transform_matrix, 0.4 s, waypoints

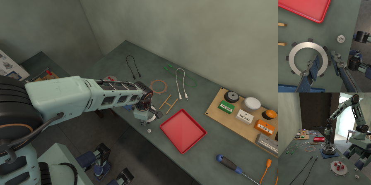R 478 -74 22, 0 0 -100, -91 -41 0, 34. Base. Camera 316 -253 689, 35 41 -84, 66 -75 -9
matrix: 0.407 -0.913 -0.004 0.478 -0.913 -0.407 -0.001 -0.074 -0.001 0.004 -1.000 0.022; gripper: 0.034
base: 0.000 0.000 0.000

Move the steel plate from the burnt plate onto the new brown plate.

matrix: 0.407 -0.913 -0.013 0.478 -0.913 -0.407 -0.002 -0.074 -0.004 0.012 -1.000 0.021; gripper: 0.014
